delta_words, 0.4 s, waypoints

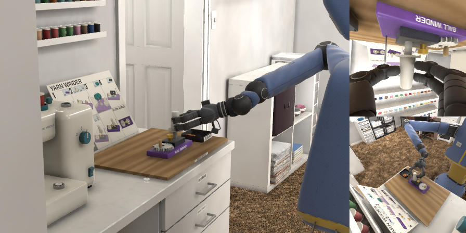R 1 528 2099, -94 29 15, -16 0 -99, 28, tips 0 -27 158, 15 23 160, -15 22 160. Camera 1426, 0 23 97, 100 0 0

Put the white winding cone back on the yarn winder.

R right 13 up 5 near 3 open 12t500494500i500507500m500508500
